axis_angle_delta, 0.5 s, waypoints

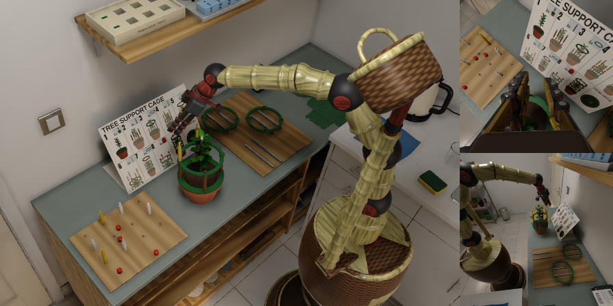R 610 445 335, 28 41 -87, 82 -57 0, 25. Camera -411 935 1463, 54 -39 -75, -53 -85 6

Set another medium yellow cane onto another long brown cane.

position: -3.1 16.5 -8.8; rotation: 0.69 -0.37 -0.63 0.9
